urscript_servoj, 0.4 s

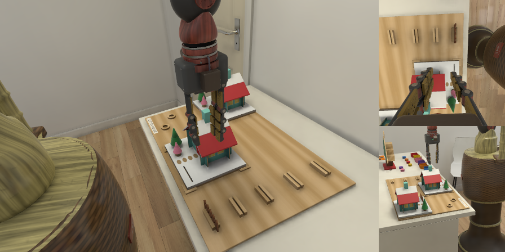R joints -12 -5 36 116 1 32 88, 413 88 171, 0 1 -100, -97 -22 0, 40. Torso joints 251. Camera 338 -312 475, 8 82 -57, 98 -17 -11
servoj([-0.2156, -0.0920, 0.6332, 2.0310, 0.0252, 0.5630, 1.5409])
rq_move(177)
set_torso([0.251])

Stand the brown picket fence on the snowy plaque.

servoj([-0.0249, -0.0542, 0.7244, 2.0644, 0.0116, 0.4017, 1.3606])
